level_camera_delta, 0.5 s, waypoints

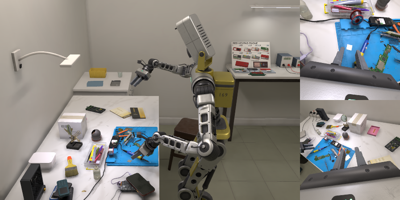R -111 694 1860, -66 57 -49, -59 0 80, 30. L -82 937 1366, -65 71 26, 37 -1 93, 35. Base. Camera 991, 0 40 92, 100 0 0

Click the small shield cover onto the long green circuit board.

R500500500500500500500 L502498498500503501500 B500500501
